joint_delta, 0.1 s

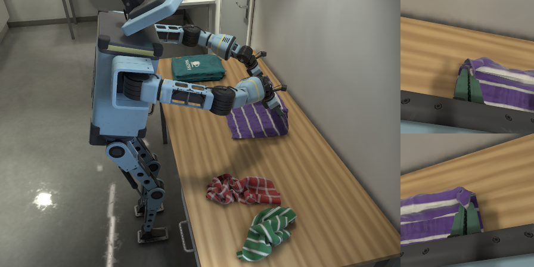R joints 93 19 -94 60 53 -56 59, 711 -163 921, 58 -5 -81, -8 -100 1, 3. L joints 95 12 -95 47 -116 48 -138, 740 134 929, 59 -5 -81, -9 -100 0, 2. Torso joints 486. Base. Camera 11 -1373 1893, 18 75 -64, 97 -23 0

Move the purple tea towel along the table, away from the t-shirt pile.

R506533484581478479555503 L506550484613457519580498 B500500500
